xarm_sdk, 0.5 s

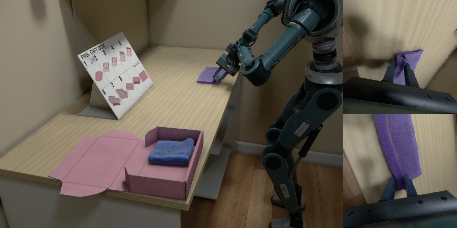R 442 -164 830, 57 17 -80, 82 -2 57, 25. L 443 35 831, 56 -19 -81, 82 -3 57, 24. Base. Camera 142 1682 1441, 29 -85 -44, -95 -31 -2
right.set_servo_cartesian([442.0, -163.7, 829.9, 144.5, -8.9, 94.6])
right.set_gripper_position(192)
left.set_servo_cartesian([443.0, 35.0, 831.0, 144.8, 8.0, 82.6])
left.set_gripper_position(188)
base.move(0.0, 0.0, 0.0)

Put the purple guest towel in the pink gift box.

right.set_servo_cartesian([420.6, -163.4, 848.3, 144.4, -8.9, 94.6])
right.set_gripper_position(231)
left.set_servo_cartesian([421.8, 35.4, 849.3, 144.8, 8.0, 82.7])
left.set_gripper_position(235)
base.move(0.0, 0.1, 0.0)
